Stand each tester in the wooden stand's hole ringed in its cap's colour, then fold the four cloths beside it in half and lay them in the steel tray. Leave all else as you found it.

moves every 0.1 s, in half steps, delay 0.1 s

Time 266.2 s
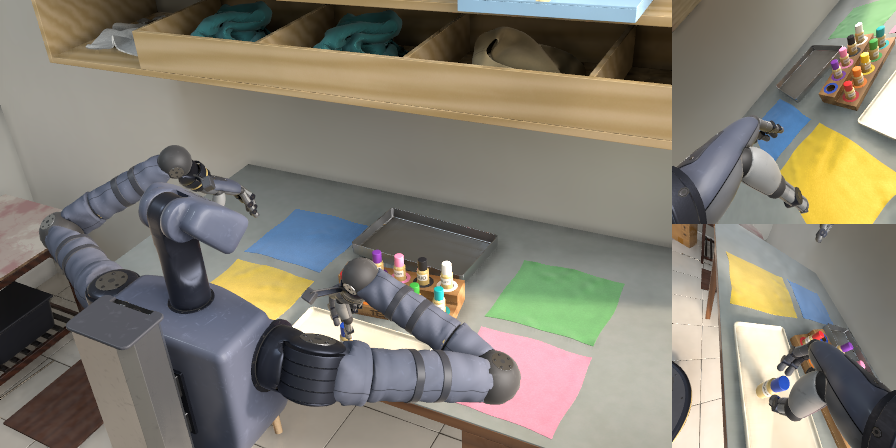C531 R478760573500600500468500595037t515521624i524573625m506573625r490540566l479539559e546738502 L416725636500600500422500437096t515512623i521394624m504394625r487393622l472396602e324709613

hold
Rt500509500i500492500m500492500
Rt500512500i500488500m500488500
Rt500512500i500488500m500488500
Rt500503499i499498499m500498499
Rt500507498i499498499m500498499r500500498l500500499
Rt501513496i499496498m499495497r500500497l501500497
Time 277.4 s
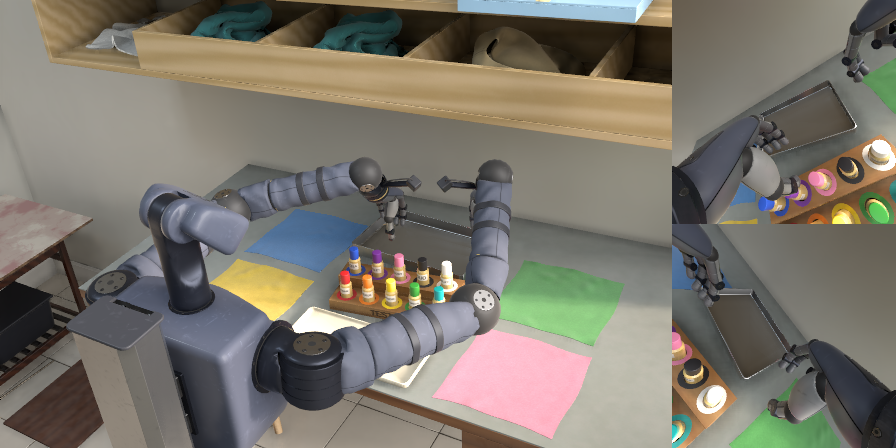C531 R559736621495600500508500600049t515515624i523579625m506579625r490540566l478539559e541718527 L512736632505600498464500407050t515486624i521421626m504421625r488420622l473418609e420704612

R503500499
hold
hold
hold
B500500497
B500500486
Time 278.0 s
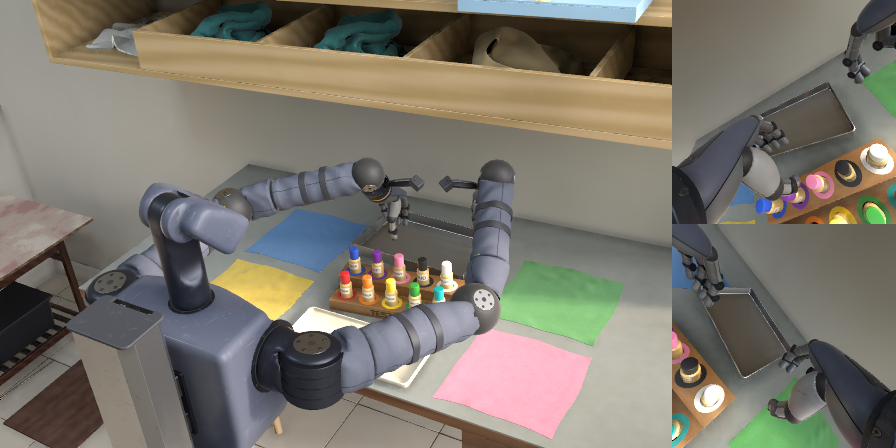C531 R560736621495600500509500600049t515515624i523579625m506579625r490540566l478539559e541718527 L513736632505600498464500407050t515486624i521421626m504421625r488420622l473418609e422703611

B500500469
R504500495 L504498495 B500500452
R506500492 B500500441
B500500436
L499500497 B500500438
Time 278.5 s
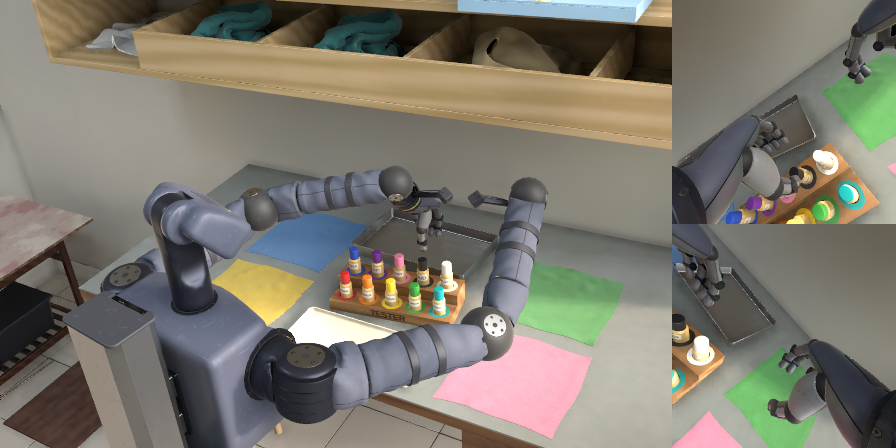C531 R577736596495600501524500597049t515515624i523579625m506579625r490540566l478539559e543718509 L533736614505600497450500413050t515486624i521421626m504421625r488420622l473418609e436703609

R497498501 B500500445
B500500457
R498500504 B500500472
L498500504 B501500489
R497498507498500499500 L497500507 B509500499
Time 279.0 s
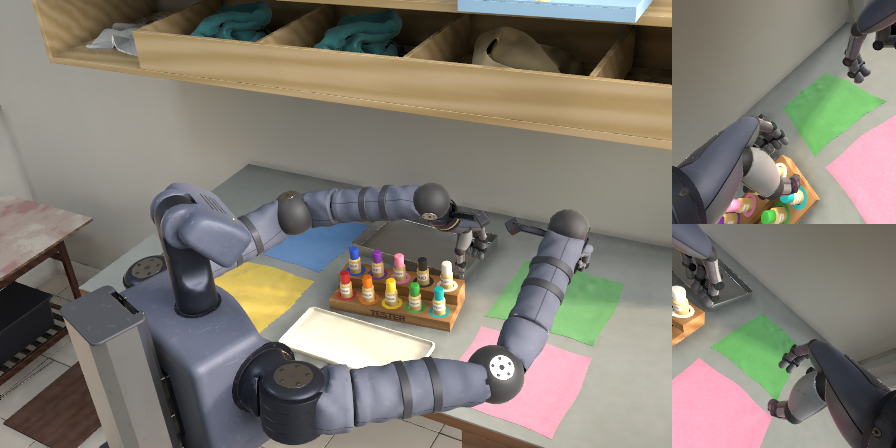C531 R590736567495600502540500592049t515515624i523579625m506579625r490540566l478539559e542718484 L550736592504600497436500423050t515486624i521421626m504421625r488420622l473418609e456703602

L497500507 B522500502
R502504505 B536500501
B547500501
B554500500
B556500500
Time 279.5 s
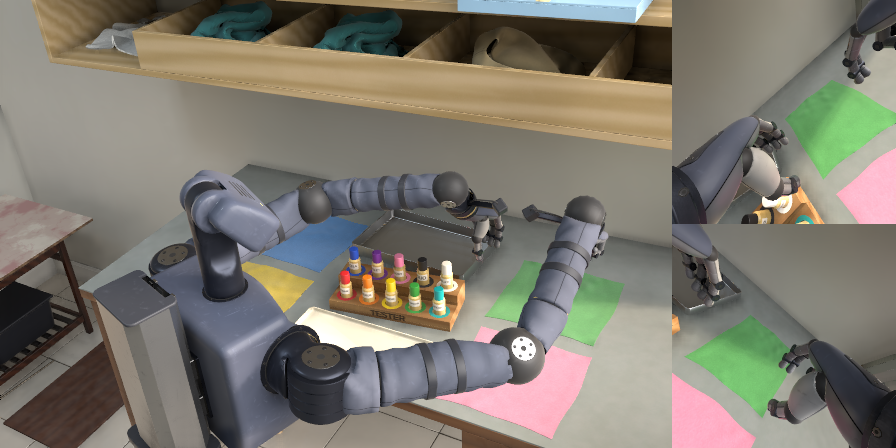C531 R603736579495600502540500592049t515515624i523579625m506579625r490540566l478539559e553718494 L563736604504600497436500423050t515486624i521421626m504421625r488420622l473418609e467703612

B554500500
B547500500
B536500500
R497496497 B522500500
B508500500
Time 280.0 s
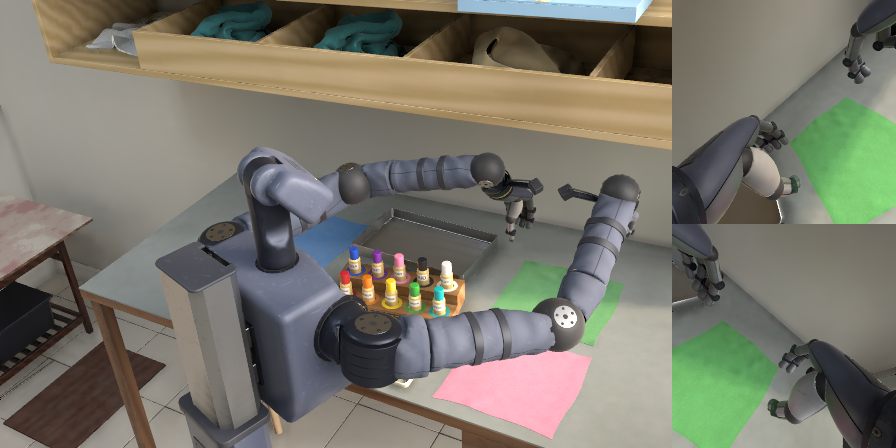C531 R623737596495600501540501592049t515515624i523579625m506579625r490540566l478539559e574718511 L583737621504600496436499423050t515486624i521421626m504421625r488420622l473418609e488703629

hold
hold
hold
hold
hold
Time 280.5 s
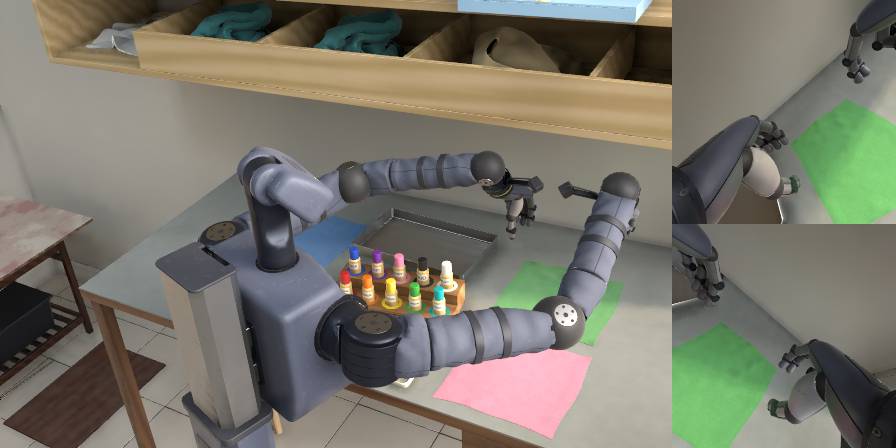C531 R623736596496600502540500592049t515515624i523579625m506579625r490540566l478539559e575718513 L582736621504600496436500423050t515486624i521421626m504421625r488420622l473418609e489703631

hold
hold
hold
hold
R500506500 L500506500
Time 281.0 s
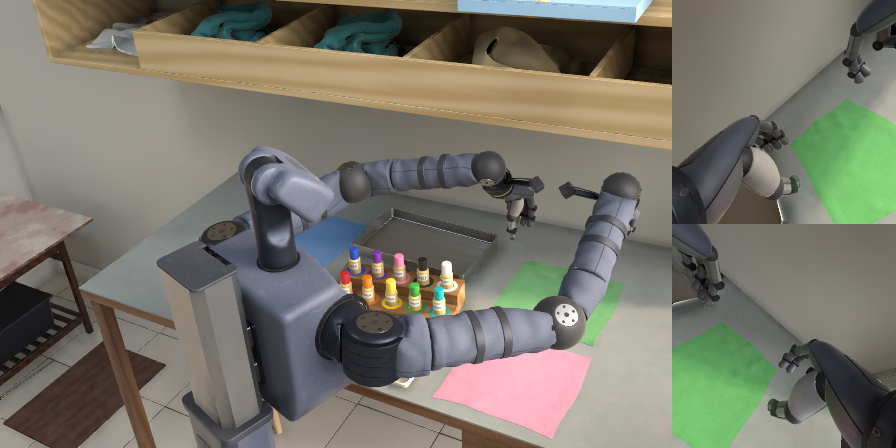C531 R623736596495600502540500592049t515515624i523579625m506579625r490540566l478539559e576718513 L582736621504600496436500423050t515486624i521421626m504421625r488420622l473418609e489703631

R500510500 L500510500e497496503
R500520500 L500520500e497490503
R500530500 L500530500e498502504
R500542500 L498542499e499528506
R499552502 L498552499
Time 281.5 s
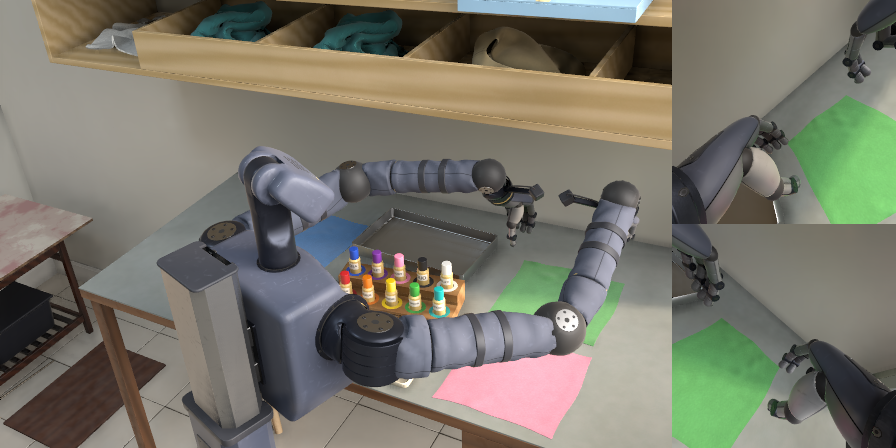C531 R623741596496600502540500592049t515515624i523579625m506579625r490540566l478539559e575720512 L582742621504600496436500423050t515486624i521421626m504421625r488420622l473418609e489703631

R499562502 L497562501
R497568501 L499568502
R497570501 L500570500
R500570500 L498568499
R500564500 L497564501
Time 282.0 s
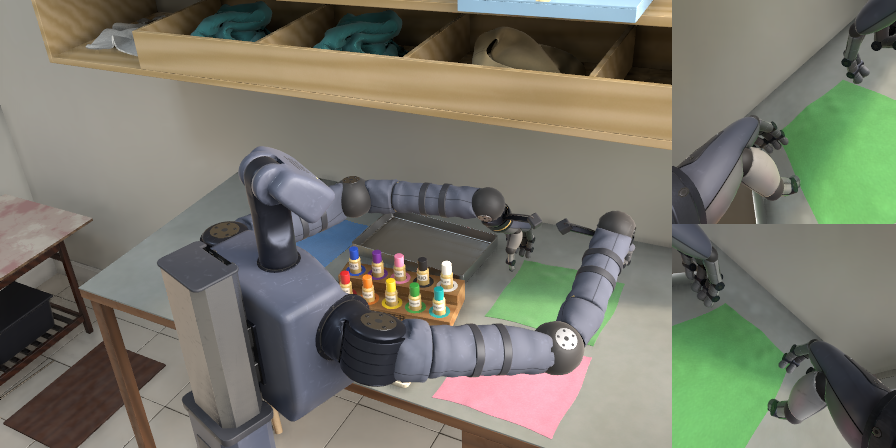C531 R623760597495600502540500592049t515515624i523579625m506579625r490540566l478539559e574729509 L582760621504600496436500423050t515486624i521421626m504421625r488420622l473418609e488713633

R500556500 L497556501500498500500
R499544502500498500500 L498544499e502520496
R499534502 L500534500e498510499
R497524501 L500524500
R498514499 L500514500
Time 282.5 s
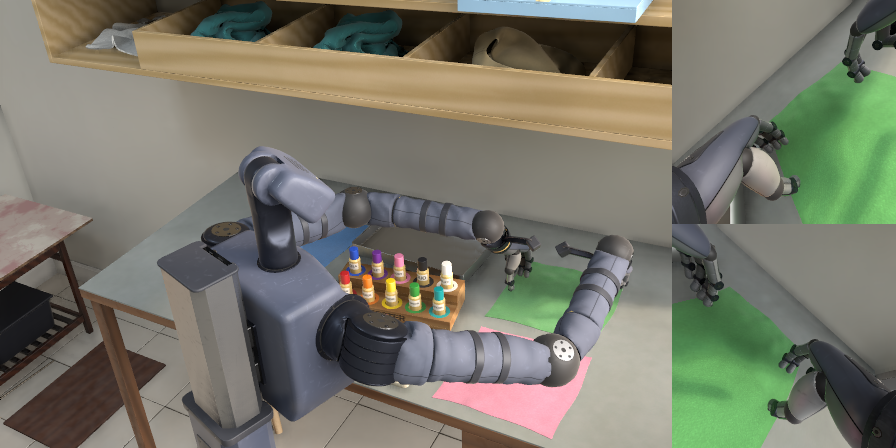C531 R623773597495600501539501592049t515515624i523579625m506579625r490540566l478539559e573736509 L582773621504600496437500422050t515486624i521421626m504421625r488420622l473418609e488720633

R500504500
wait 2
L498500499
R498502499 L498502499
R498504499 L500506500
R500504500 L500508500
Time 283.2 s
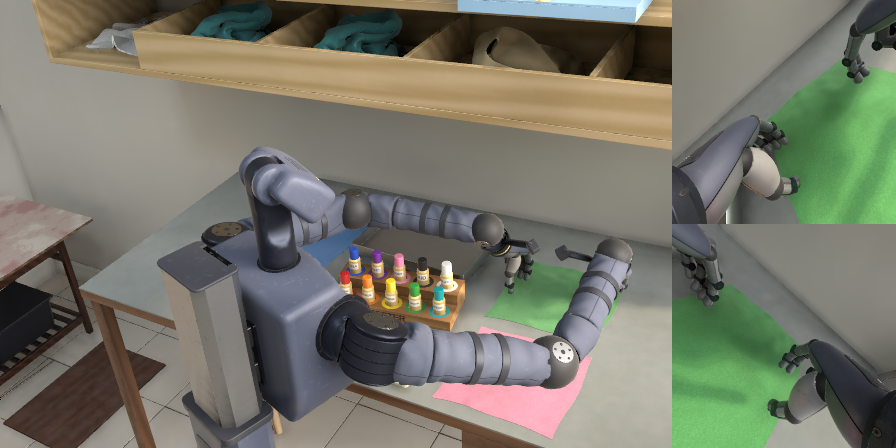C531 R623774597495600501539500592049t515515624i523579625m506579625r490540566l478539559e573737509 L582774621504600496437500422050t515486624i521421626m504421625r488420622l473418609e488721633

R500506500 L500508500
R499506502 L500508500
R499506502 L500508500
R498508499 L500506500
R498508499 L500506500
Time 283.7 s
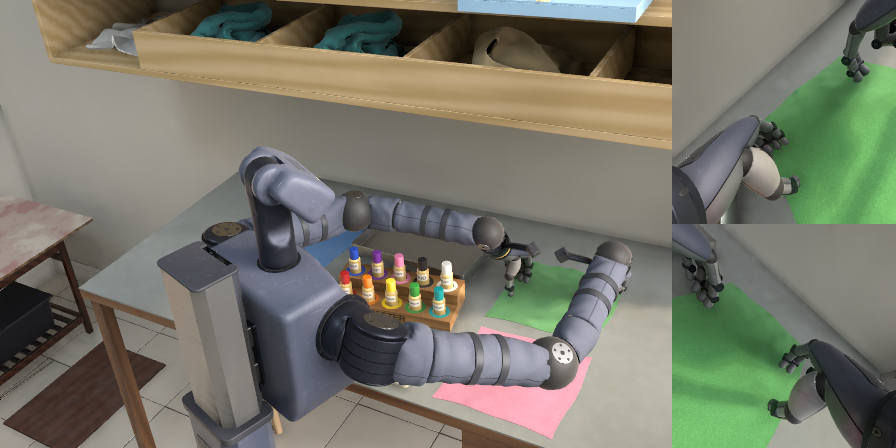C531 R623776597495600501539500592049t515515624i523579625m506579625r490540566l478539559e572738509 L582776621504600496437500422050t515486624i521421626m504421625r488420622l473418609e488723632

R500506500 L501508498
R500506500 L501510498
R500506500
Lm500499501
Rm501501501
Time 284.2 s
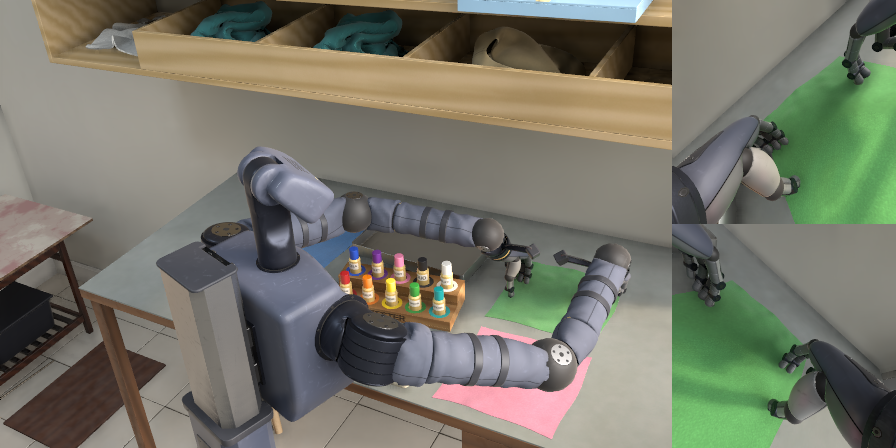C531 R622777597496600502539500592049t515515624i523579625m506579625r490540566l478539559e572738509 L582777621505600497437501422050t515486624i521421626m504421625r488420622l473418609e488723632

hold
Rt500499500 Lt501500501
R500508500503500499500 L499510497500500500500
R500510500 L499510497503500499500
Lm500499501
R502512501500500500500t501499500 Lt501501500
L502510501
Lt501502500
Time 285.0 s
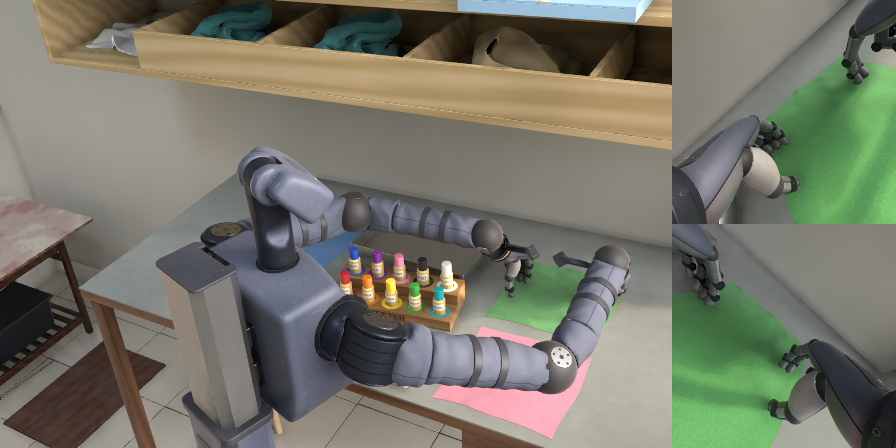C531 R622777597497600503539498592050t514514624i523579625m507579626r490540566l478539559e572739508 L582777621505600498437502422049t515485625i521421626m504420626r488420622l473418609e488723632

hold
Rt501500501
hold
Lt502502500m500499500
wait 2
Rt501505500i500495501m500494500 Lt501496500i500505500m500505500r500505500l500504500
hold
R500510500i500495500m500494500 Lt500495500i500506500r500505500l500504500
Ri500493500m500494500 Li500506500m500506500r500505500l500504500
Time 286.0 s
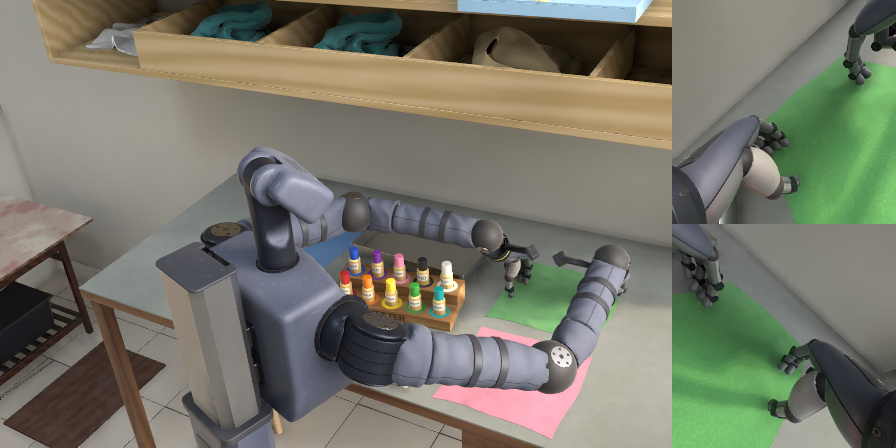C531 R622777597497600503539498592045t514515625i523575626m507575626r490540566l478539559e572739508 L582777621505600498437502422045t515485624i521425626m504423626r488424622l473422609e488723632

R502510501t501505500i500493500m500494500 L502510501i500506500r500505500l500504500
Rt501506500m500494500 Lt501500500i500506500m500506500r500505500l500504500
Ri500493500m500494500 Li500506500m500506500r500505500l500504500
Rt501503499i500493499m500494499 Li500506500m500506500r500505500l500504500
Ri500493499m500494499 Li500506500m500506500r500505500l500504500
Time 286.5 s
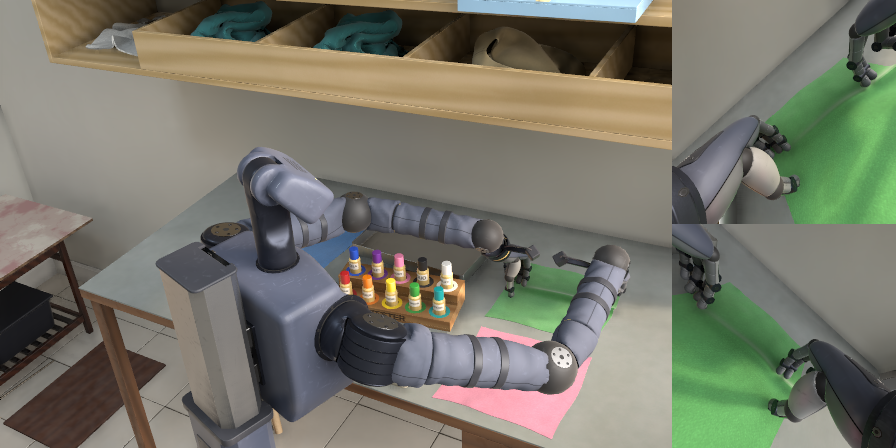C531 R622777597497600503539498592036t514516625i523565626m507567626r490540566l478539559e572739508 L582777621505600498437502422038t514485624i521434626m504429626r488432622l472428609e488723632

Ri500494500m500494500 Li500506500m500506500r500505500l500505500
R502510501t501502500i500495500m500495500 Li500506500m500506500r500505500l500505500
Ri500495500m500495500 Li500507499m500501499r500505500l500506500
Ri500494500m500494500 Li500507499r500505500l500506500
Ri500494500m500494500 Li500506500r500505500l500506500
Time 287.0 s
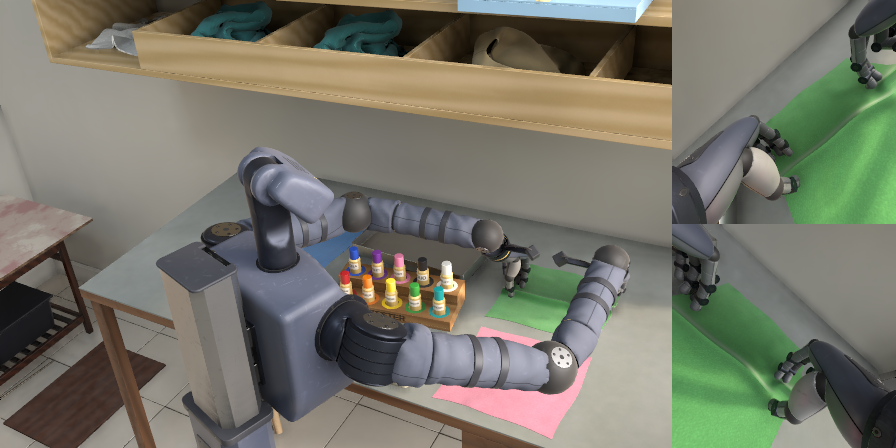C531 R622777597497600503539498592028t514515624i524557626m507559626r490540566l478539559e572739508 L582777621505600498437502422032t514485624i521444625m504433625r488440622l472436609e488723632

Ri500494500m499494500 Li500504500m500499500r500505500l500506500
Ri500493499m499494500 Li500505499r500505500l500506500
Rm500494500 Lt501495500i500502499r500502500l500503500
Rt501511499i499496498m500496498 Lt502481497i499507497m500504499
R502512496t502526495i497491496m499490494r500500498l501500498 Lt503466492i499514494m500508498
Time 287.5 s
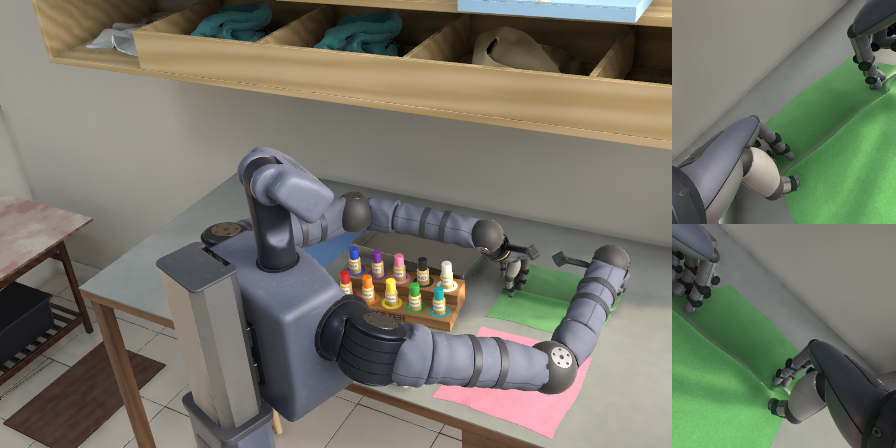C531 R622777597497600504539498592019t515516624i524548625m507552626r490540566l478539559e572739508 L582777621505600498437502422028t514484624i521451625m504432625r488446622l472444610e488723632

Rt504539488i495485493m498485491r500500497 Lt504458485i498518491m500511496r500501500l500501500
Rt504539485i494484492m498485491l501500497 Lt503469487i499516492m500510497r500503500l500504500
R502510501t504532486m499487493r500500497 Lt504469486i500519490m500508498r500505500l500505500
Rt504534485i495485492m498486493r500500497l500500498 L501508503t504470487m500505500r500505500l501505500
Rt504534485l500500498 Lt504469486m500504500r500505500l501504500
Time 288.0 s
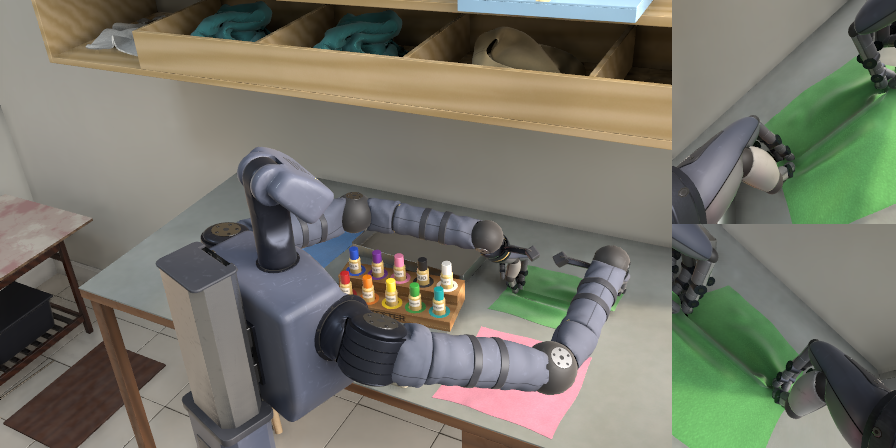C531 R622777597497600504539498592000t515531623i522543623m505544622r490540562l479539556e572739507 L582777621505600498437502422001t516466622i521454624m504446621r488449622l472448610e488723632

R500512500t504535484m498486492r500500497l500500498 Lt504468486m500504500
Rt504536484m498486491l500501498 Lt504468485m500504499
Rr500501497l500501498 Lt504468485m500504499
Rl500501498 Lm500504499
Rt505536483r500501498l500501498
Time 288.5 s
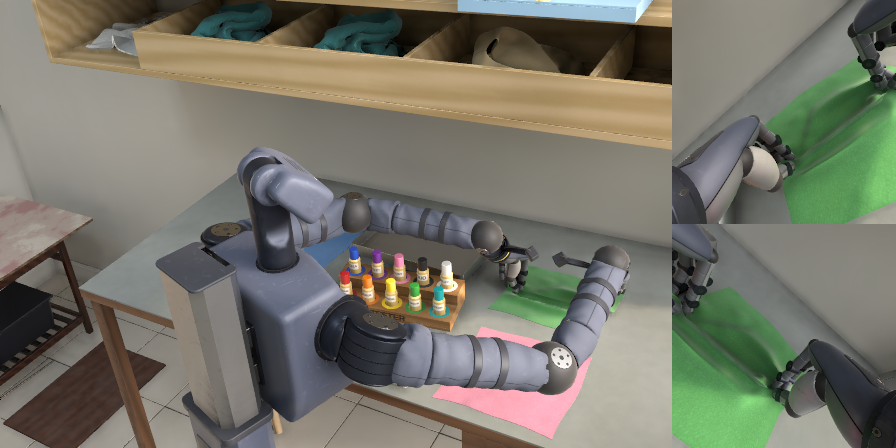C531 R622777597497600504539498592000t515531623i522543623m506543623r490540558l479540553e572739507 L582777621505600498437502422000t516465622i521452625m504448622r488453622l473451610e488723632

Rr500501499 Lt504467484m501504498
Rl500501499 L503508503
R502510501r499501499 L503504503
R502504501r499501499 L503500503500500500500m500504498
R502496501r500501499 L501492503
R503486499r500501499 L501482503
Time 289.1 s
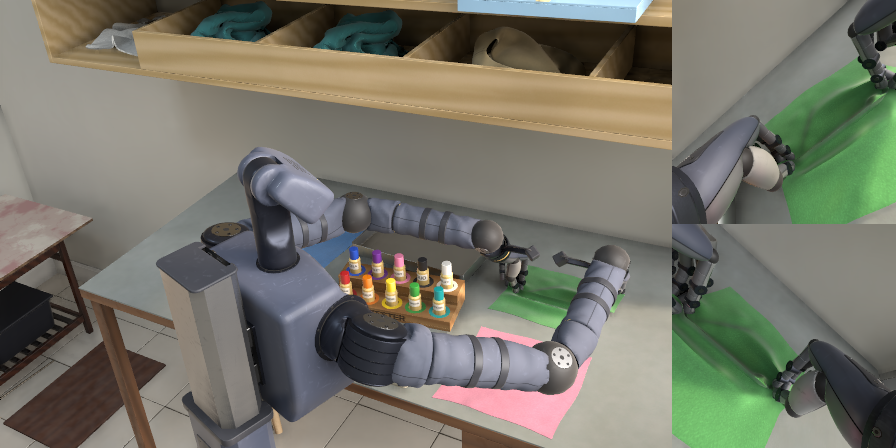C531 R622777597497600503539498592000t515531623i522543623m506543623r490542556l478542551e572739507 L582777621505600498437502422000t516465623i522452625m505449622r488453622l473451610e488723632

R503474499t505536483 L500472500m500505498
R500468500i496489493 L498468499
R498468499r500501500 L500468500
R500472500 L500472500
R500476500 L500476500
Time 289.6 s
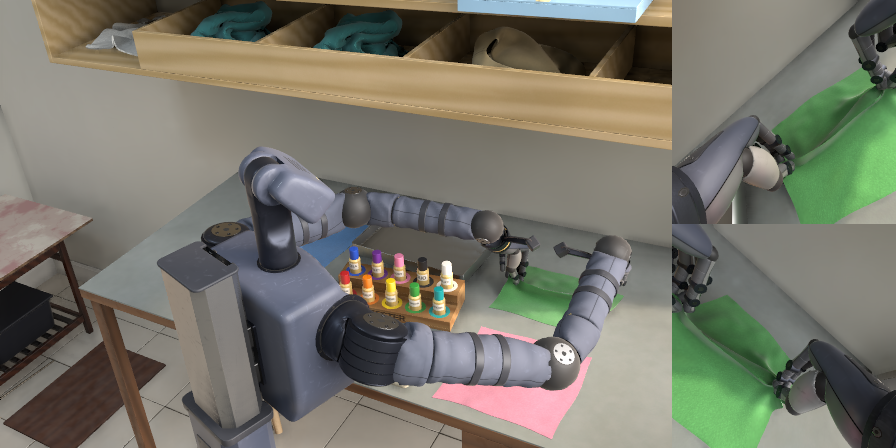C531 R622770597497600503539498592000t516537622i522543623m506543623r490543556l478542551e573736508 L582770621506600498437502422000t516464623i522452625m504449622r488453622l473451610e488720633

R500482500 L499484502
R500490500 L499490502
R500496500 L500494500
R500498500
hold
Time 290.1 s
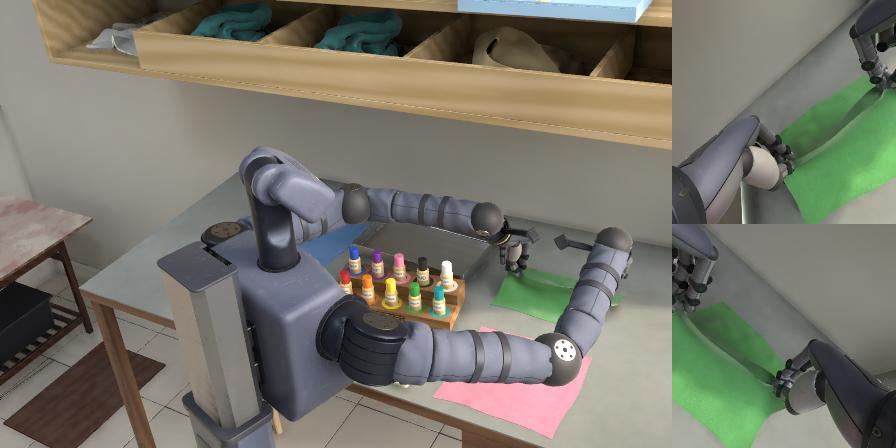C531 R622766597497600503539498592000t516537622i522544623m506543624r490543556l478542551e573735508 L582766621505600498437502422000t516464623i522452625m504449622r488453622l473451610e488718633

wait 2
R499498502 L500498500
R499494502 L500494500
R500488500 L500488500
R500484500 L500484500
R500478500 L499478502e499482502
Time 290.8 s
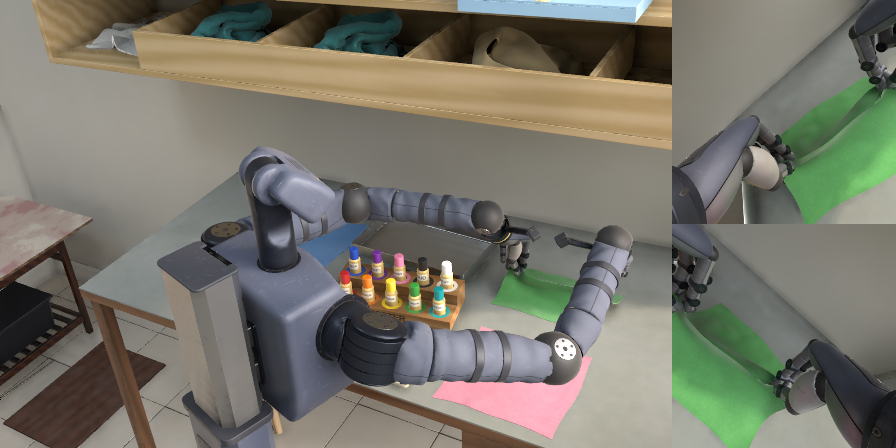C531 R623765597497600503539498592000t516537622i522544623m506543624r490543556l478542551e574734508 L582764621505600498437502422000t516464623i522452625m504449622r488453622l473451610e488717633

R499472502 L499474502503500499500
R499466502503500499500 L499466502
R501464503 L499462502
R501460503 L501460503
R501458503 L500460504
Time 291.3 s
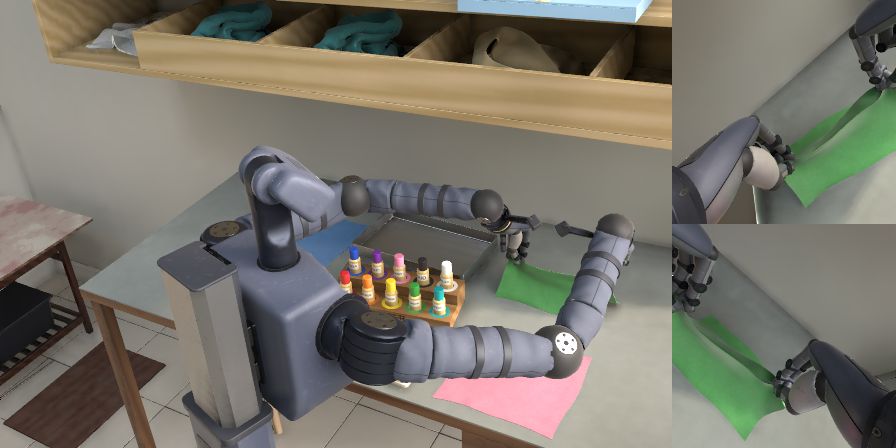C531 R623757597497600505539497592000t516537622i522544623m506543624r490543556l478542551e574731509 L582756622506600499437503422000t516464623i522452625m504449622r488453622l473451610e488713633

R501458503501500498500 L499460502503500499500
R499460502 L499462502
R499466502503500499500 L499466502
R501470503 L501470503
R501476503 L502476501501500498500
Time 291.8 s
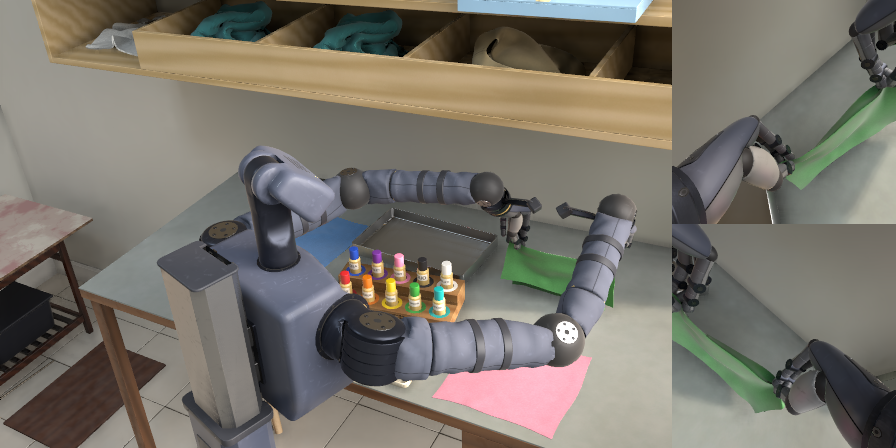C531 R623746598498600506539496592000t516537622i522544623m506543624r490543556l478542551e575726511 L582746622506600500437504422000t516464623i522452625m504449622r488453622l473451610e488708633

R499482502 L500482500
R500488500 L499488502
R500492500 L499492502
hold
hold
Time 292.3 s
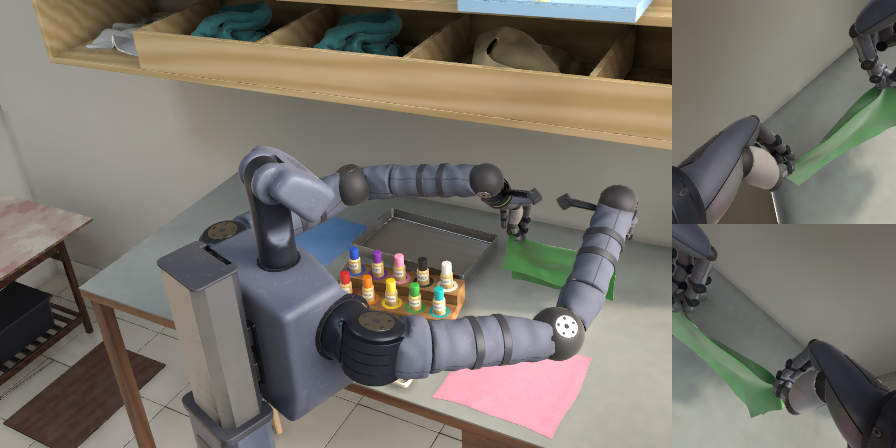C531 R623741598498600506539495592000t516537622i522544623m506543624r490543556l478542551e575723512 L582741623507600501437505423000t516464623i522452625m504449622r488453622l473451610e488706633

hold
hold
hold
hold
hold
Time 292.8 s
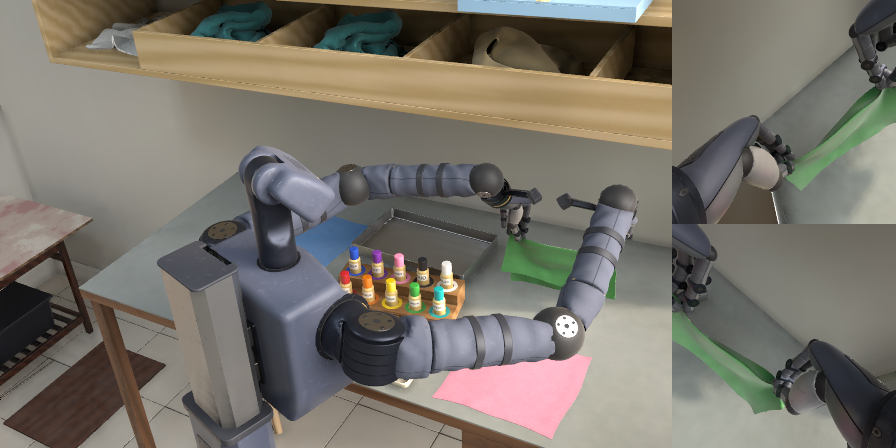C531 R623741598498600506539495592000t516537622i522544623m506543624r490543556l478542551e575723512 L582741623507600501437505423000t516464623i522452625m504449622r488453622l473451610e488705633

hold
hold
hold
hold
hold
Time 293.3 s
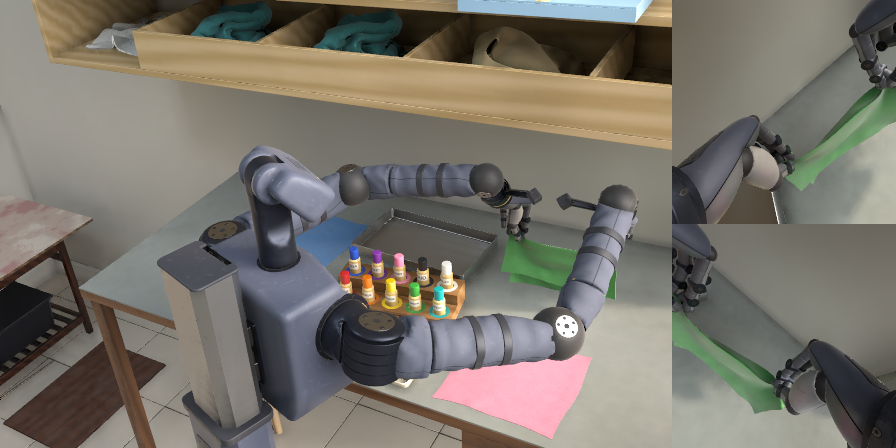C531 R623741598498600506539495592000t516537622i522544623m506543624r490543556l478542551e575723512 L582741623507600501437505423000t516464623i522452625m504449622r488453622l473451610e488706633

hold
hold
hold
hold
hold
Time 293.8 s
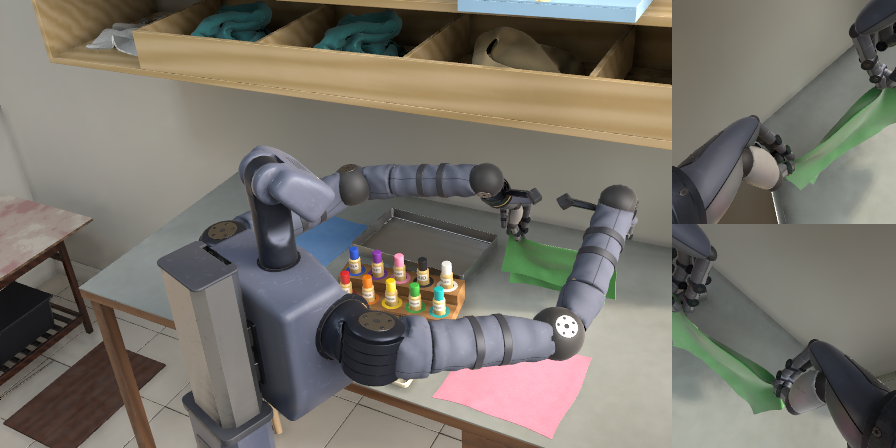C531 R623741598498600506539495592000t516537622i522544623m506543624r490543556l478542551e575723512 L582741623507600501437505423000t516464623i522452625m504449622r488453622l473451610e488706633

hold
hold
hold
R497496501 L497496501
R494492504 L494492504e496486505
R489486510 L487486510e493486510
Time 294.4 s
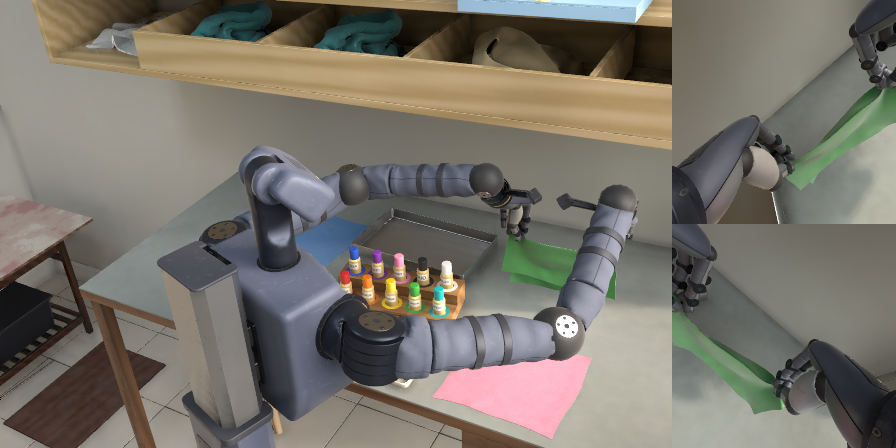C531 R623741598498600506539495592000t516537622i522544623m506543624r490543556l478542551e575723512 L582741623507600501437505423000t516464623i522452625m504449622r488453622l473451610e488705633

R482480516 L482480516499500502500e486490516
R473476521497500501500 L473476521497500501500
R464476526 L464474526497500501500
R452480534e500486511 L455480532
R444484537e499492513 L445486539499502502500
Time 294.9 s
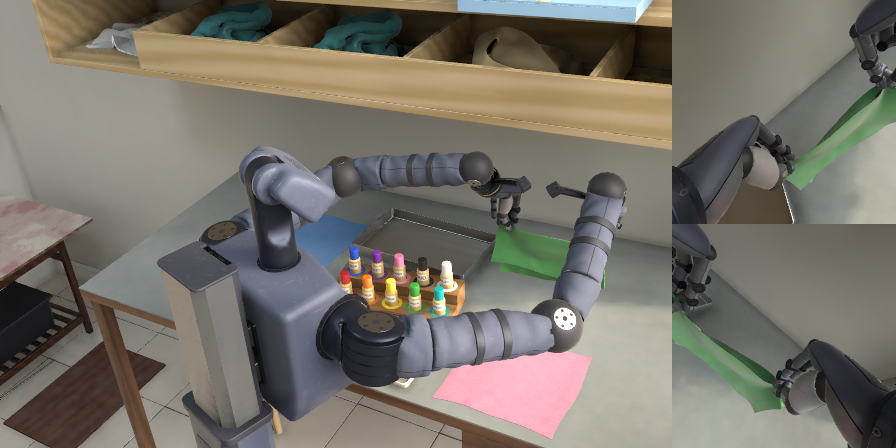C531 R617736603497600505539497592000t516537622i522544623m506543624r490543556l478542551e575721515 L576736627506600500437504422000t516464623i522452625m504449622r488453622l473451610e483702639

R437492538499502502500 L438492540
R432498540 L436496541497502501500
R432500540497502501500 L433500542
R433500538 L433500542499502502500e434502545
R433500538500502500500 L434500541e434502541
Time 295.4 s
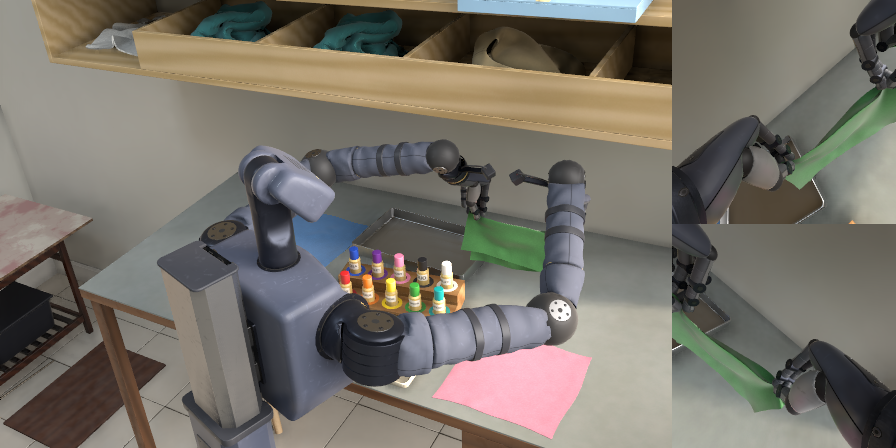C531 R600734614497600504541498591000t516537622i522544623m506543624r490543556l478542551e574721520 L559734638506600498436503423000t516464623i522452625m504449622r488453622l473451610e468703652

R433500538 L436500541500502500500e434504536
R433500538499502502500 L436502541
R432500540499502502500 L435500543499502502500
R432500540 L433500542
R432500540500502500500 L434500541499502502500
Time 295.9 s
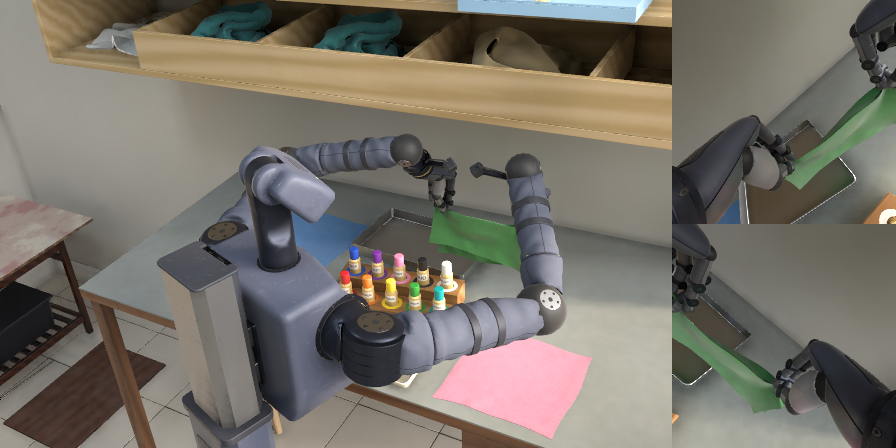C531 R581734624496600503542499591000t516537622i522544623m506543624r490543556l478542551e571721528 L541734650506600498434502425000t516464623i522452625m504449622r488453622l473451610e449705662

R433500538e484490541 L436498541497502501500
R433500538497502501500e482486540 L436500541497502501500
R433500538 L436500541499502502500
R435500539500502500500 L434500541499502502500
R435500539500502500500 L436500540e424502503
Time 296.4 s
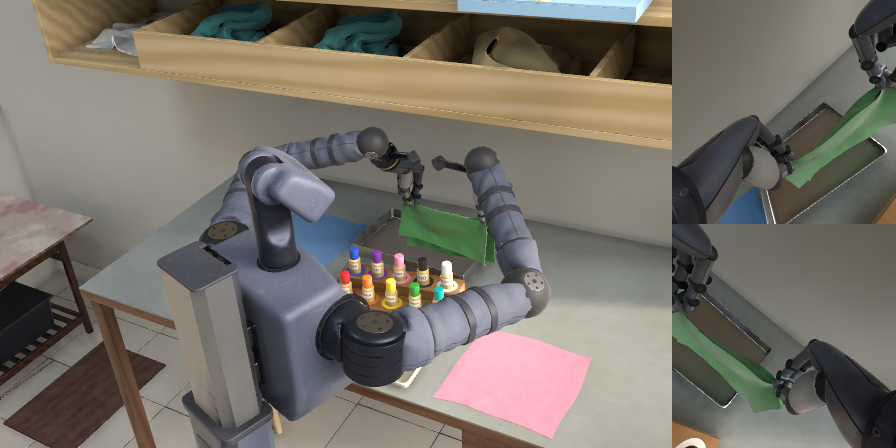C531 R562734635496600502544500590000t516537622i522544623m506543624r490543556l478542551e566720539 L523734661505600497433501426000t516464623i522452625m504449622r488453622l473451610e428707666

R438498536 L439500539500502500500
R445498530500502500500 L448498534
R454500525 L455500528499502502500
R464500521 L463500523
R473500516 L473500516
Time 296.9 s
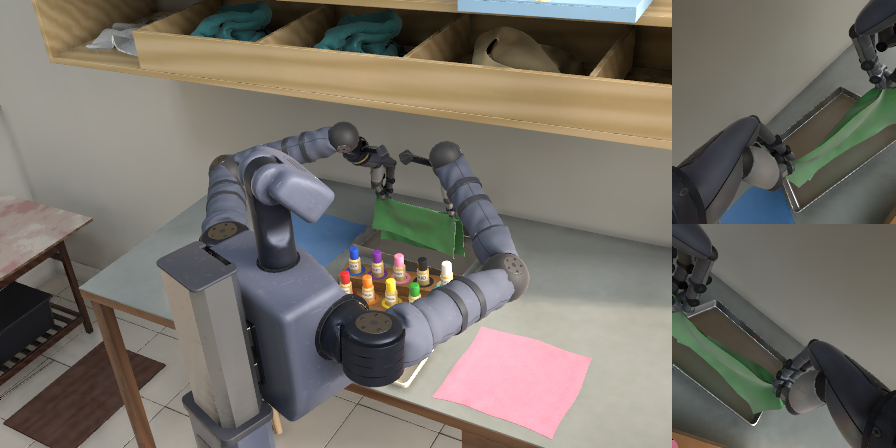C531 R546734644496600502545500589000t516537622i522544623m506543624r490543556l478542551e559718550 L507734671504600496432500427000t516464623i522452625m504449622r488453622l473451610e411709666

R480500511 L484498512
R489500506 L490498507
L497500503
hold
L500500500
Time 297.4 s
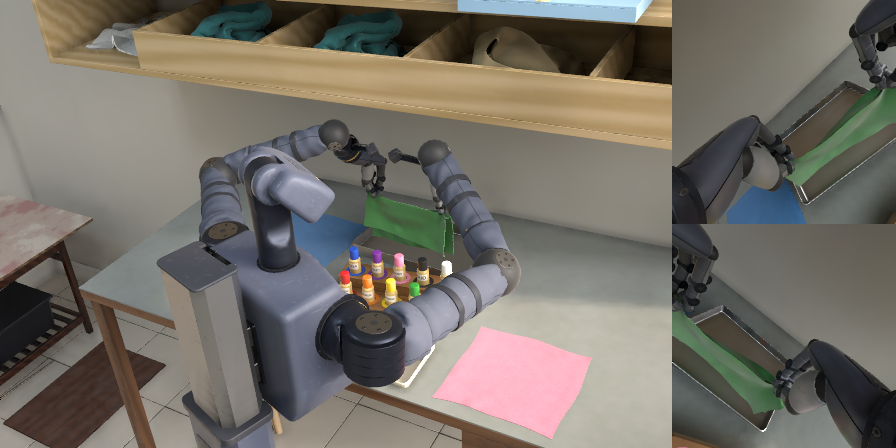C531 R541734647496600502545500589000t516537622i522544623m506543624r490543556l478542551e556718553 L502734674504600496432500427000t516464623i522452625m504449622r488453622l473451610e406709665

hold
hold
hold
hold
hold
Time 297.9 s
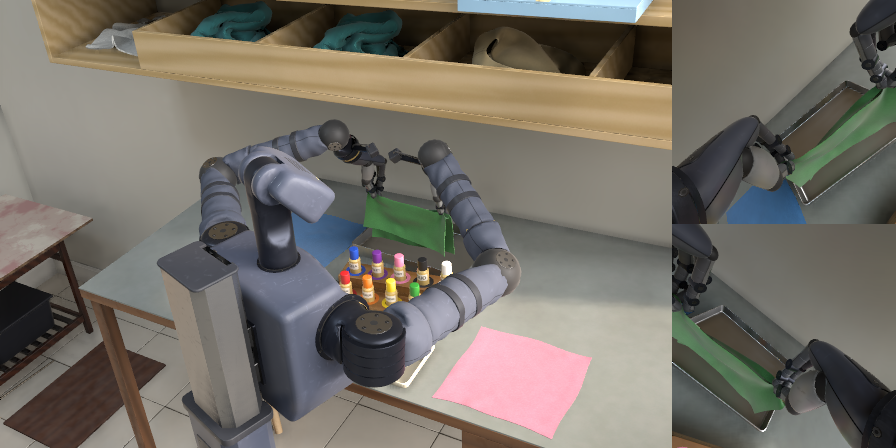C531 R541734647496600502545500589000t516537622i522544623m506543624r490543556l478542551e556718553 L502734674504600496432500427000t516464623i522452625m504449622r488453622l473451610e406709665

hold
hold
R500504500 L500504500
R500510500 L502510501
R501520503 L502520501
